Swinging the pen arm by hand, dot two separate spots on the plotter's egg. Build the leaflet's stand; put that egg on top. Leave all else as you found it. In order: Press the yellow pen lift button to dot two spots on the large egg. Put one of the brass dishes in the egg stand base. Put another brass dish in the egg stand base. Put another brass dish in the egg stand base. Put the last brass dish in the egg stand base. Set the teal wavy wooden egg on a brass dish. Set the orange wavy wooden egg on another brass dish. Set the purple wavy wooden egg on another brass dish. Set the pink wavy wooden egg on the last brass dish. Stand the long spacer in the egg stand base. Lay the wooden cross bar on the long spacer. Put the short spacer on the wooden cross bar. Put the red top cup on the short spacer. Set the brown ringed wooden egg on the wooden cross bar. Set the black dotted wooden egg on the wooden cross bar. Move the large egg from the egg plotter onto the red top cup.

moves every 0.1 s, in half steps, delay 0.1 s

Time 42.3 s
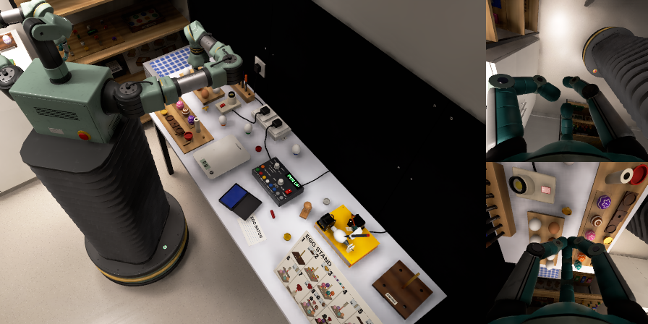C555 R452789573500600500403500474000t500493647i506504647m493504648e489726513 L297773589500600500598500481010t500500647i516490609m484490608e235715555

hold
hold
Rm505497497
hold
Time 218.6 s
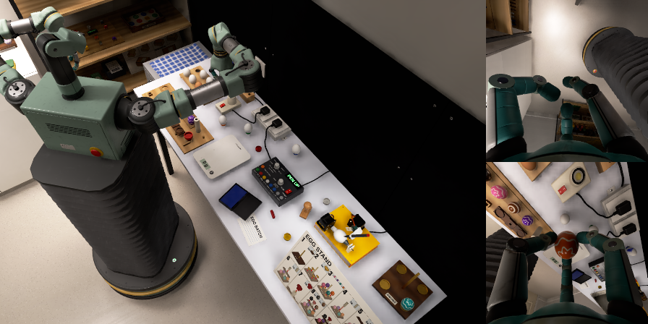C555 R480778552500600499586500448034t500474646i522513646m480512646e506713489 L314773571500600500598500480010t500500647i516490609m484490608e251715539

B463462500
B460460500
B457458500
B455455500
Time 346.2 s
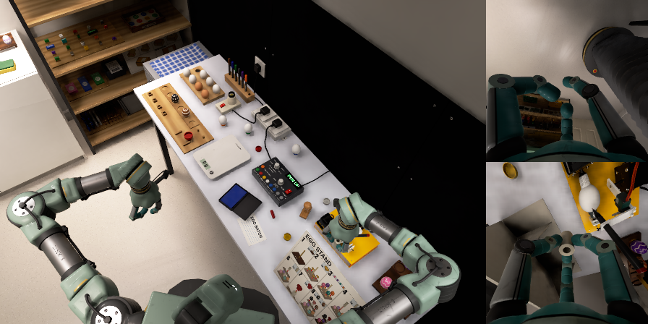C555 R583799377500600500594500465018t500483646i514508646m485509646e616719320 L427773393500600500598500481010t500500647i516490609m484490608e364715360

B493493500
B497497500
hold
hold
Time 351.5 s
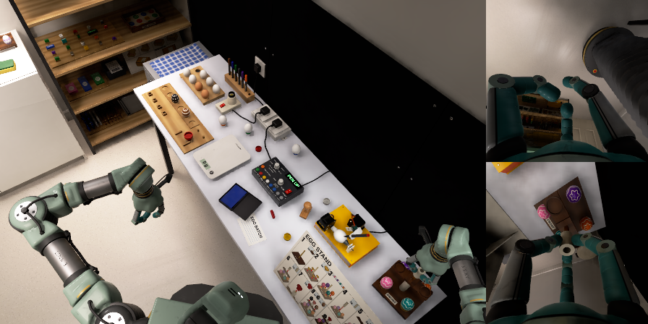C555 R644794350502600500594499465018t500483646i514508646m485509646e629721282 L429773390500600500598500481010t500500647i516490609m484490608e366715357

R499550499
R499540499i490497495m511493494
hold
R497510497
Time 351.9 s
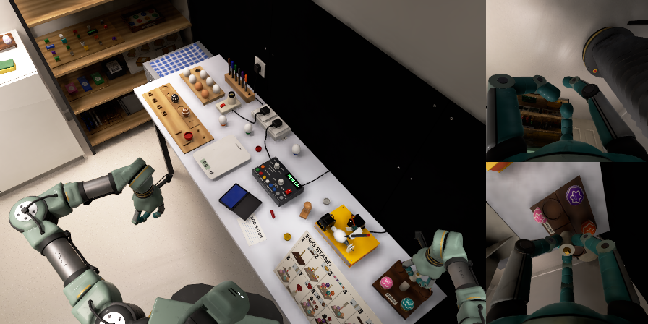C555 R644802350501600500594499465018t500483646i514508646m485509646e629722284 L429773390500600500598500481010t500500647i516490609m484490608e366715357

hold
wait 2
Rt500505498i493497497m508495496
Rt500502499i497499499m503498499
Rt500499500i501500500m499500500
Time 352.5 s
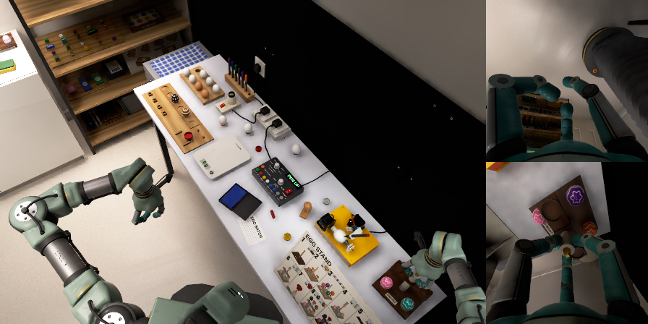C555 R644803350502600500594499465018t500483646i514509646m485509646e629723284 L429773390500600500598500481010t500500647i516490609m484490608e366715357

Rt500498500i502501500m498501500
Rt500497500i503502500m497502500
Rt500496500i503502500m497502500
Ri504502500m497502500
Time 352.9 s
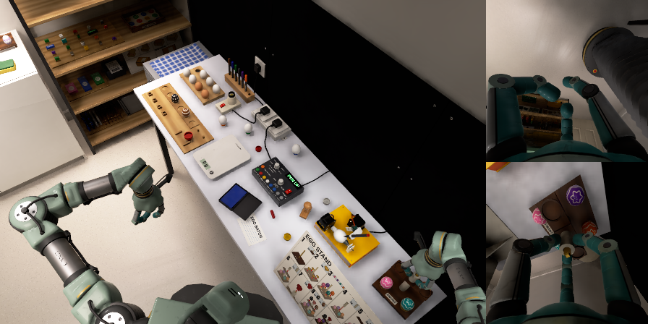C555 R644803350502600500594499465024t500480646i517510646m482510646e629723284 L429773390500600500598500481010t500500647i516490609m484490608e366715357

Rt500497500i503502500
Rm498501500
Ri502501500
Rt500499501
hold
R499492499
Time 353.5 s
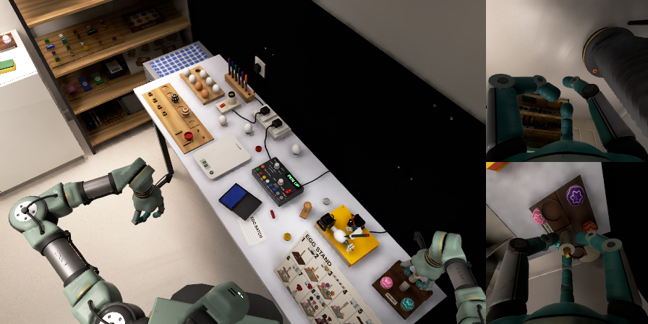C555 R644803350502600500594499465032t500476646i521512646m479512647e629723284 L429773390500600500598500481010t500500647i516490609m484490608e366715357

R499478499
R496460498
R476430500
R446408503
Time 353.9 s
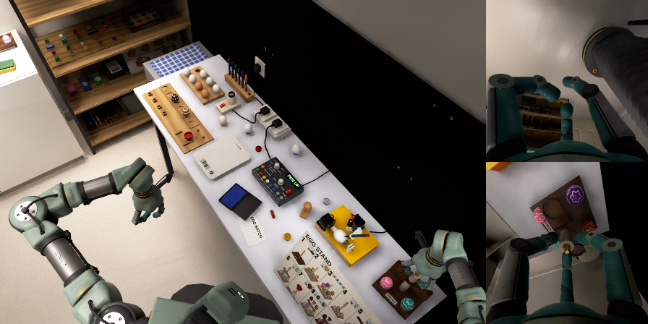C555 R644800350502600500594499465033t500476647i521512646m479512647e629722283 L429773390500600500598500481010t500500647i516490609m484490608e366715357

R400410515
R360428528
R335454548
R324472566
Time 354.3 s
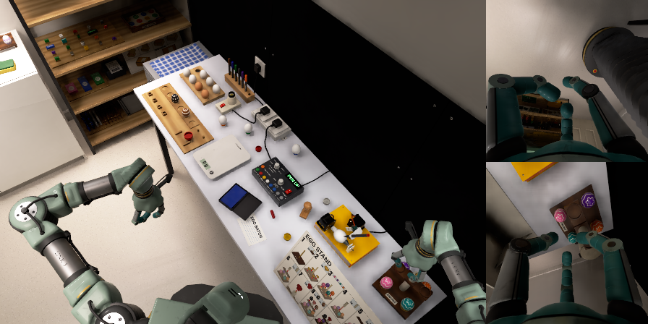C555 R629788353502600500594498465033t500476647i521512646m479512647e629719282 L429773390500600500598500481010t500500647i516490609m483490608e366715357

R322490578e473466619
R324502583e463474637
R331514576e457482634
R344520567
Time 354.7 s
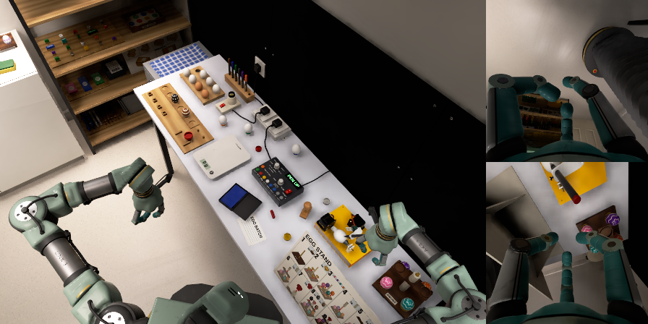C555 R603786365502600500594498465033t500476647i521512646m479512647e626715297 L429773390500600500598500481010t500500647i516490609m484490608e366715357

R373522551
R405520535
R442514520
R470506509
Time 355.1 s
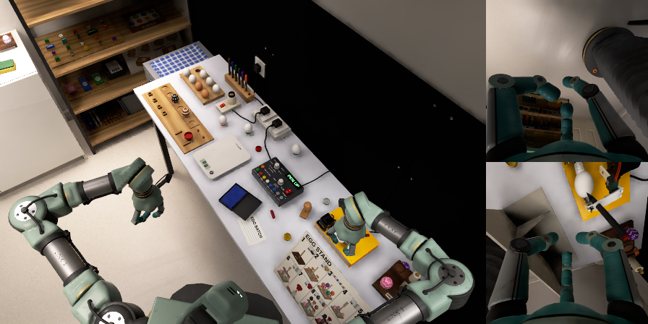C555 R583790373502600500593498465033t500476647i521512646m479512647e620714314 L428773390500600500598500481010t500500647i516490609m484490608e366715356

hold
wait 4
R501498499
hold
hold
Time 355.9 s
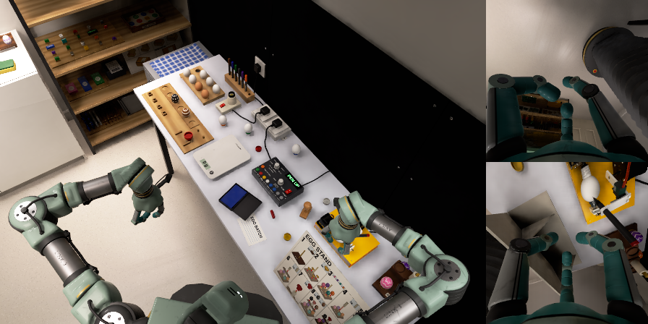C555 R581790374502600500594498465033t500476647i521512646m479512647e618715317 L428773390500600500598500481010t500500647i516490609m484490608e366715356

hold
hold
B503503500
B507507500
B513512500
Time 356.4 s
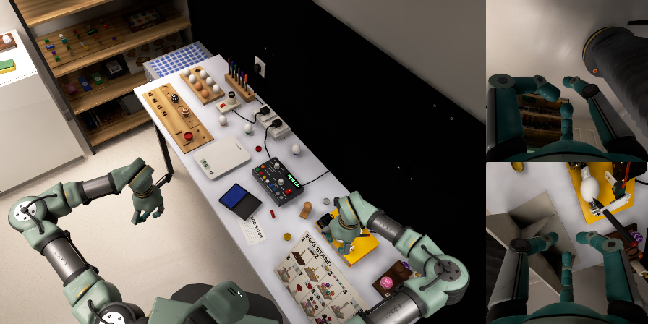C555 R581790374501600500594499465033t500476647i521512646m479512647e618715317 L428773391500600500598500481010t500500647i516490609m484490608e366715357

B519518500
B525524500
B529528499
B534532499
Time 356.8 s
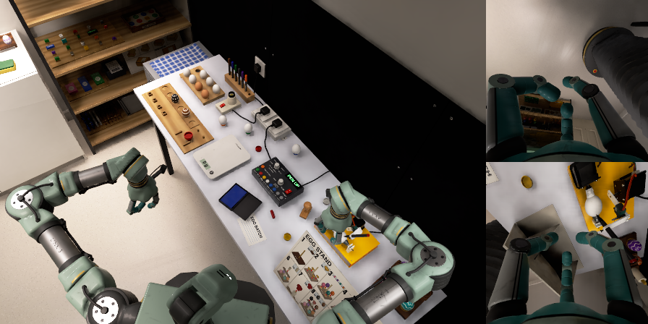C555 R574790385501600500594499465033t500476647i521512646m479512647e612715326 L422773401500600500598500481010t500500647i516490609m484490608e361715366

B538536500
B542540500
B545543500
B548546499
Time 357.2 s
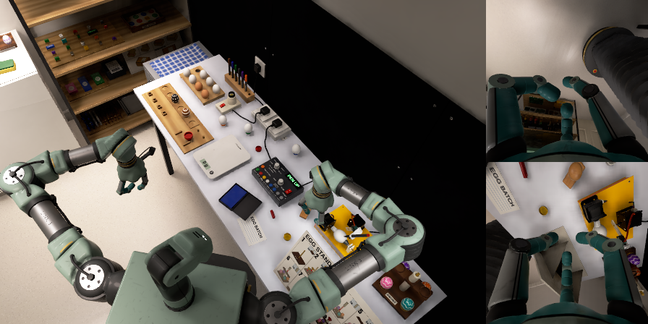C555 R562790403501600500593499465033t500476647i521512646m479512647e601715344 L410773420500600500598500481010t500500647i516490609m484490608e349715384

B550548500
B552550500
B553551500
B554552499
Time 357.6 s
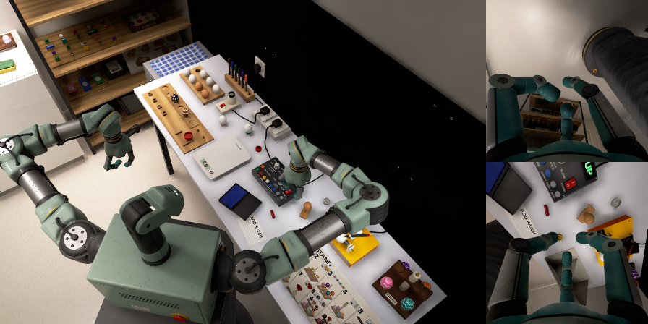C555 R546790428502600500593499464033t500476647i521512646m479512647e585715368 L394773445500600500598500481010t500500647i516490609m484490608e333715408

B554552499
B554551499
R500498497 B552549500
B550548500
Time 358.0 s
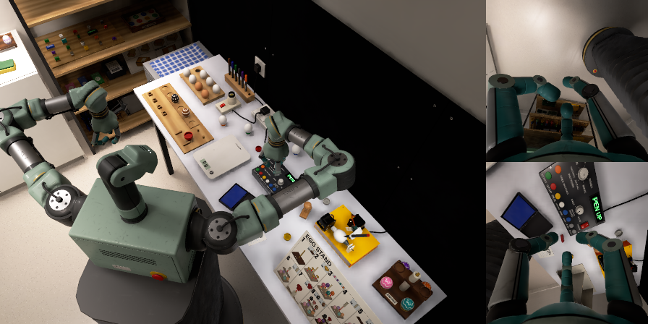C555 R529790454502600500593498464033t500476647i521512646m479512647e568715393 L377773471500600500598500481010t500500647i516490609m484490608e316715434

B548546500
B546543499
B542540500
B538537500
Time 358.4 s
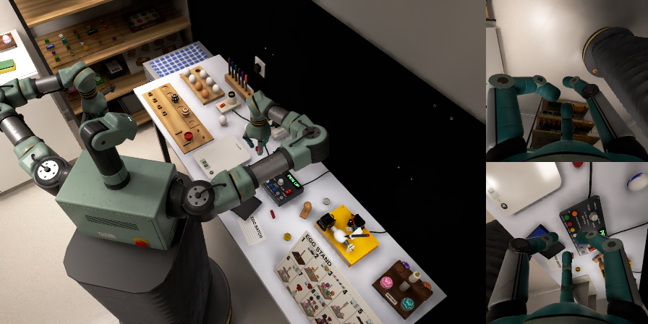C555 R514790477502600500593498464033t500476647i521512646m479512647e553715417 L362773494501600500598499481010t500500647i516490609m484490608e301715458

B534532500
B529527499
B524523500
B518518500
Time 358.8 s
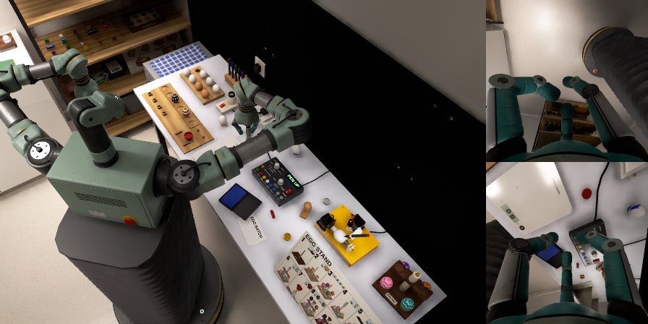C555 R504790493502600500593498464033t500476647i521512646m479512647e542715433 L351773510501600500598499481010t500500647i516490609m484490608e290715475

B513513500
B508507500
hold
hold
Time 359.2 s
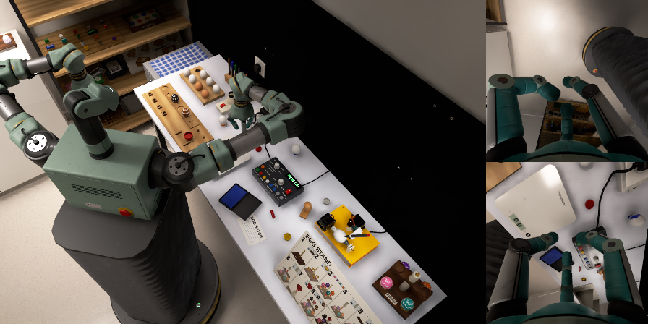C555 R500790499502600500593498464033t500476647i521512646m479512647e538715440 L348773516501600500598499481010t500500647i516490609m484490608e286715482

hold
hold
hold
hold
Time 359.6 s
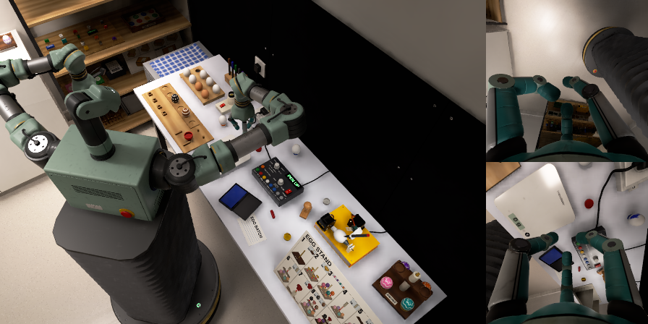C555 R501790498502600500593499464033t500476647i521512646m479512647e538715441 L348773515500600500598500480010t500500647i516490609m484490608e286715482

hold
hold
hold
R484506504500508500500t500493500i506503500m494503500
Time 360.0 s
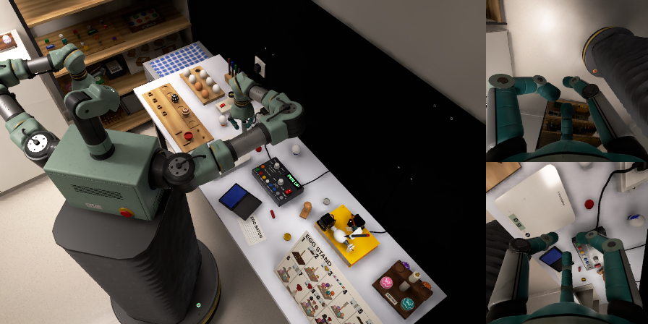C555 R501790498502600500593498464033t500476647i521512646m479512647e538715441 L348773516500600500598500480010t500500647i516490609m484490608e286715482

R463514513500520500500t500491500i507504500m492504500
R430530527500536500500
R399544539501550501500
R372556547501564501500m499501500
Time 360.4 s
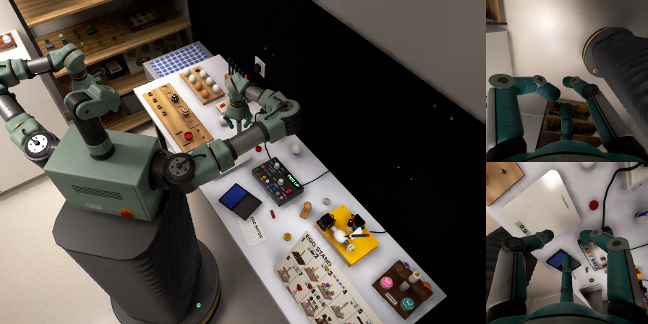C555 R495793501502600500589498454048t500467647i527516646m472516647e536716445 L348773515500600500598500481010t500500647i516490609m484490608e286715482

R354566554501574501500
R344570558501580501500
R339572559501582501500
R338572557503584500500
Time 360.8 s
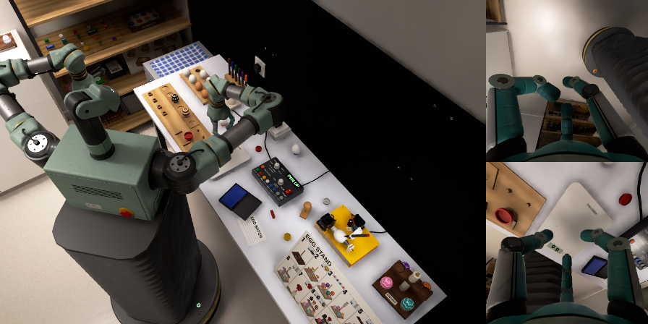C555 R473803509501600499565499424050t500467647i528516646m472516647e524724461 L348773516500600500598500480010t500500647i516490609m484490608e286715482

R339572556503584500500
R348568554504578502500
R364562547503570503500
R397558536503554503500
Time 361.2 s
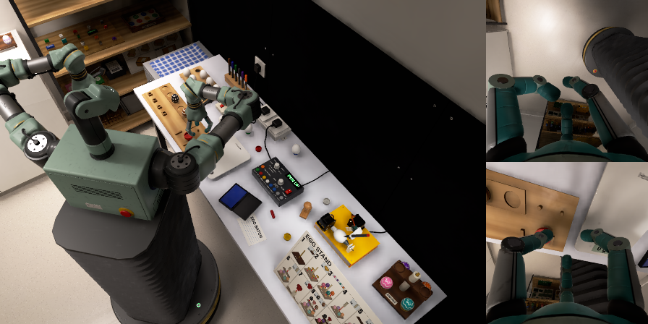C555 R449815519501600499528499404050t500467647i528516646m472516647e505736476 L348773516500600500598500481010t500500647i516490609m484490608e286715482

R433550521501536501500
R466536510
hold
hold
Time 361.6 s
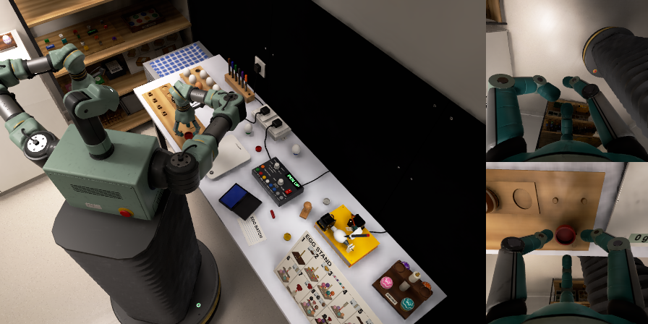C555 R438822522501600499508499400050t500467647i528516646m472516647e492744481 L348773516500600500598500481010t500500647i516490609m484490608e286715482

R500500500501502501500
hold
hold
hold
hold
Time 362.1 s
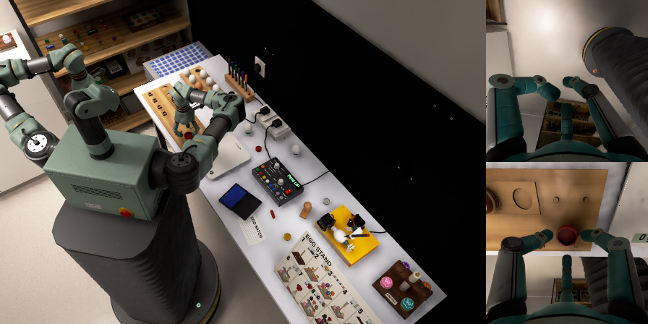C555 R438823523500600500507500400050t500467647i528516646m472516647e491745481 L348773516500600500598500480010t500500647i516490609m483490608e286715482

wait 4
R502512496
R503526497
R503538497501498499500
R501540499
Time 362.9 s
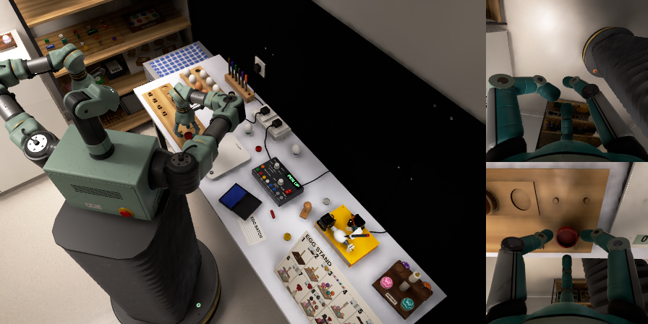C555 R438825523500600500507500400050t500467647i528516646m472516647e491746481 L348773516500600500598500481010t500500647i516490609m484490608e286715482

R500530497
R500518497500500500500
hold
hold
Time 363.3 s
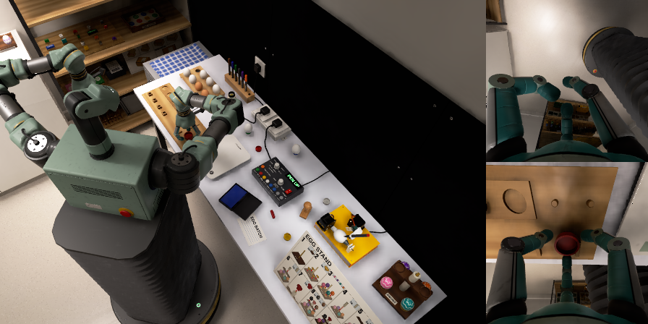C555 R438830523500600500508500400050t500467647i528516646m472516647e490749480 L348773516500600500598500481010t500500647i516490609m484490608e286715482

hold
hold
Rt500505500i497498500m504498500
Rt500506500i496498500
Rt500506500i496498500m504498500
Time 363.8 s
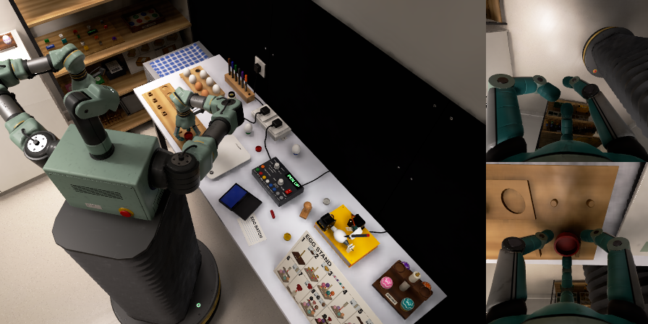C555 R438830523500600500508500400046t500469647i527516646m473516647e490750480 L348773516500600500598500481010t500500647i516490609m484490608e286715482

Rt500506500i496498500m504497500
Rt500506500i496498500m504497500
Rt500501500i496497500m501500500
Rt500503498i496497498m504498498
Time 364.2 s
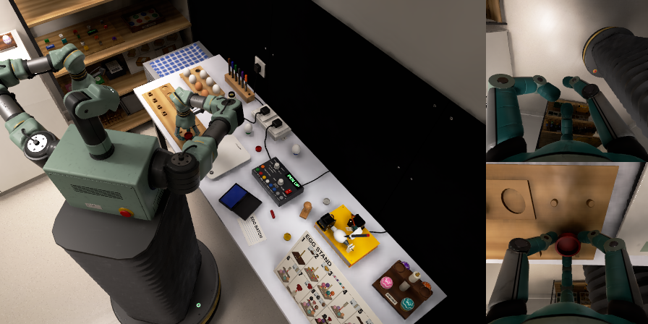C555 R438830523500600500508500400038t500475647i524514647m476514647e490750480 L348773516500600500598500481010t500500647i516490609m484490608e286715482

Rt500507497i492495497m509495497
Rt500510496i489494495m512493495
R501496499t500508497i491495496m510494496
R501494499
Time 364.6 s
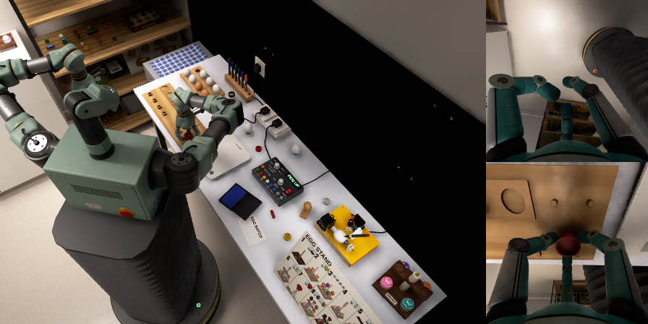C555 R438830523500600500508500400036t500475647i523513646m477514647e490750480 L348773516500600500598500481010t500500647i516490609m484490608e286715482

R501488499t500508497
R503482497
R502466496
R506448495i490494496m510493496
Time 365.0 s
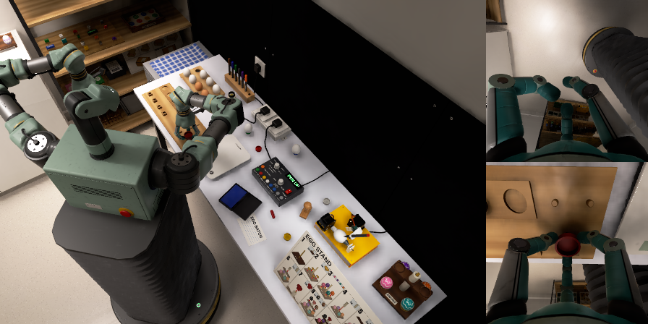C555 R438829523500600500508500400036t500475646i523513646m477514647e490749480 L348773516500600500598500480010t500500647i516490609m484490608e286715482

R527428488
R556412478t500509497
R592404464m511493495
R618400454
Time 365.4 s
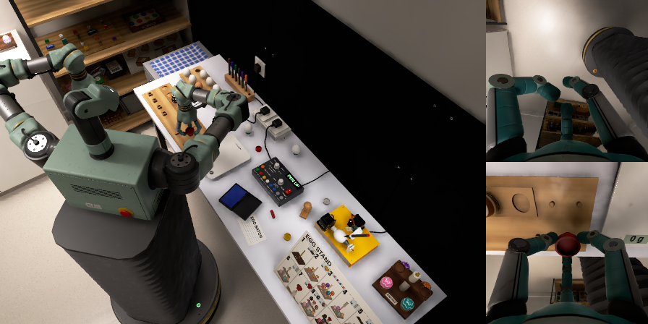C555 R442819521500600500508500400036t500475647i523513646m477513647e495743480 L348773516501600500598499481010t500500647i516490609m484490608e286715482

R635400446
R642400445
R644400443
R644400443
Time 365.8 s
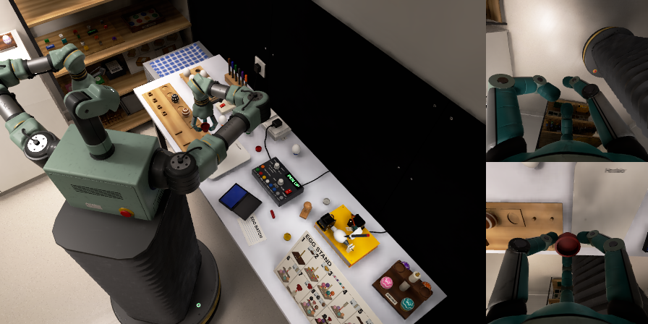C555 R462804514500600501508501400036t500475647i523513646m477513646e513732471 L348773516500600500598500480010t500500647i516490609m483490608e286715482

R644400443
R641402443
R632408446
R619418452
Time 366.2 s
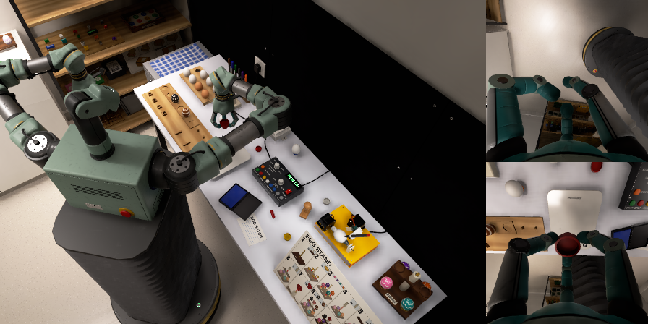C555 R484789506500600501508501400036t500475647i523513646m477513646e529722455 L348773516500600500598500481010t500500647i516490609m484490608e286715482

R595434461
R570450470i490493496m509494497
R543468482
hold
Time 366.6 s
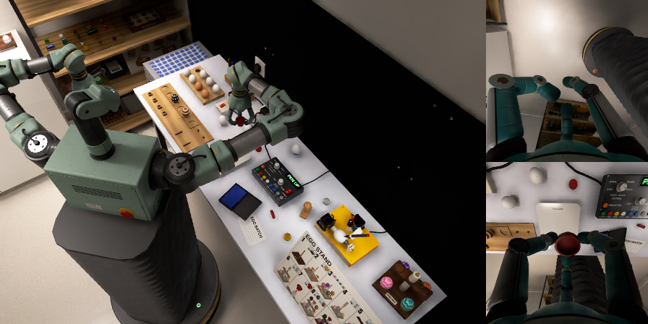C555 R499779500500600500508500400036t500475647i523514646m478512646e537716442 L348773515500600500598500481010t500500647i516490609m484490608e286715482

hold
Ri490492496m510495496
hold
hold
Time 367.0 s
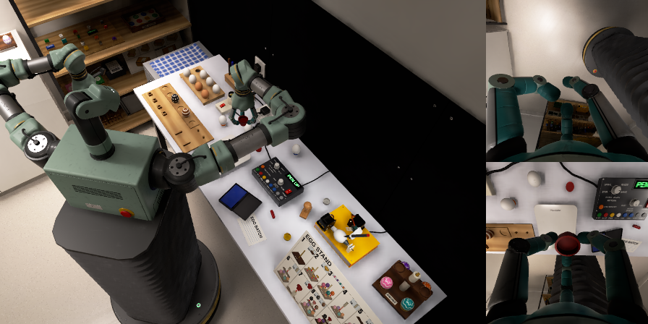C555 R501778500500600500508500400036t500475647i523514646m478513646e538715440 L348773516500600500598500481010t500500647i516490609m484490608e286715482

hold
hold
R496498498
hold
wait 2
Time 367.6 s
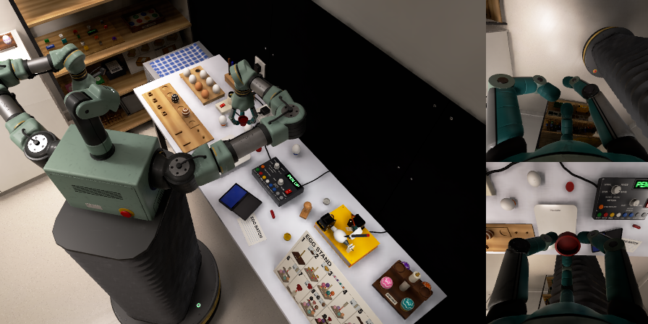C555 R501778500500600500508500400036t500475647i523514646m478513646e538715440 L348773516500600500598500480010t500500647i516490609m484490608e286715482

hold
Ri490491495 B499499500
B495495500
B490490500
B484485500
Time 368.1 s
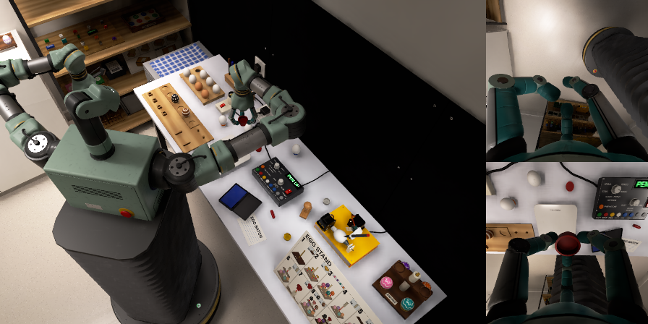C555 R501778499500600500508500400036t500475647i523513646m478513646e539715439 L348773515501600500598499480010t500500647i516490609m484490608e286715481

B479480500
B473475500
B468470501
B464466501
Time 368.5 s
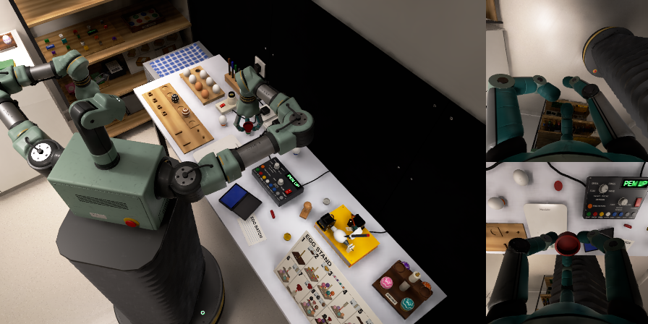C555 R507778489500600500508500400036t500475647i523513646m478513646e545715429 L355773505501600500598499481010t500500647i516490609m484490608e292715471

B461462500
B457459500
B453456501
B450453501
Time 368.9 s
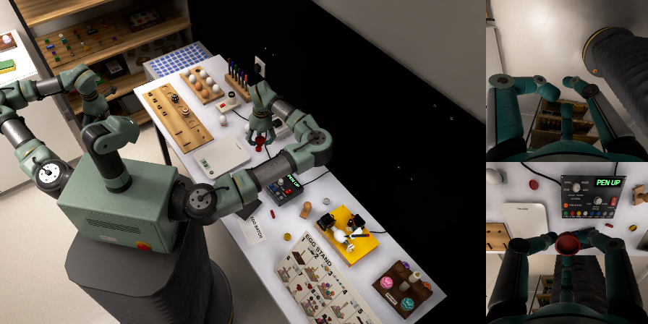C555 R519778471500600500508500400036t500475647i523513646m478513646e557715411 L367773486501600500598499481010t500500647i516490609m484490608e305715452

B449451500
B447450500
B446449500
B446448501
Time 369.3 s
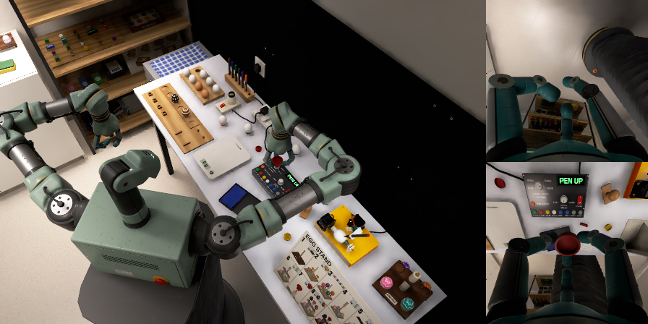C555 R535778446500600500508500400036t500475647i523513646m478513646e573715386 L383773461500600500598500481010t500500647i516490609m484490608e320715427

B446449501
Rm508495496 B447450500
B448451500
B450452501
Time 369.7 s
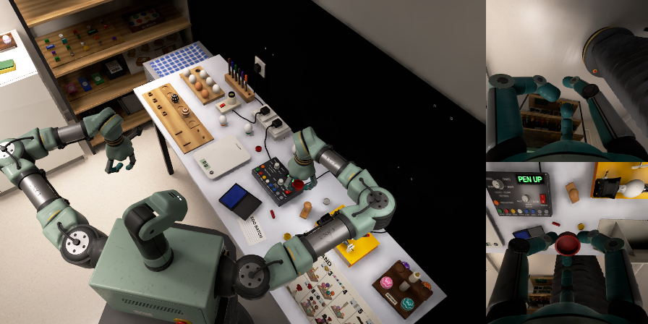C555 R552778420500600500508500400036t500475647i523513646m478513646e589715360 L400773435500600500598500481010t500500647i516490609m484490608e337715401

B452455501
B455458500
B459461500
Rm507495497 B463465500
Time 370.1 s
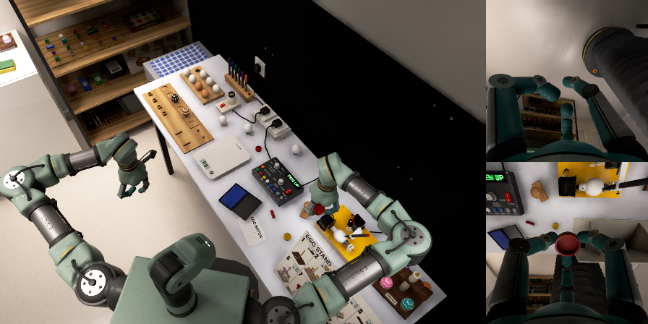C555 R567778396500600500508500400036t500475647i523513646m478513646e604715337 L415773411500600500598500481010t500500647i516490609m484490608e352715378

B468469500
B472473500
B477478501
B482484501
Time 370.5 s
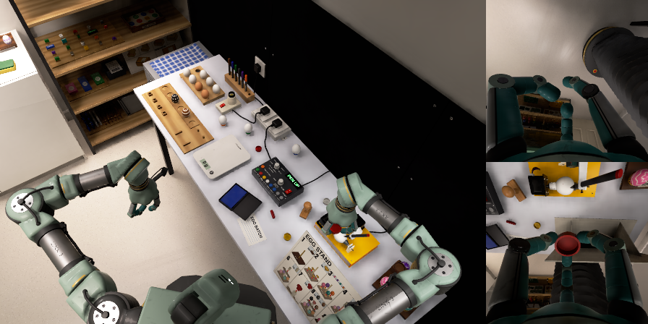C555 R578778380500600500508500400036t500475647i523513646m478513646e615715321 L425773395500600500598500481010t500500647i516490609m484490608e363715361

B488489500
B494494500
hold
hold
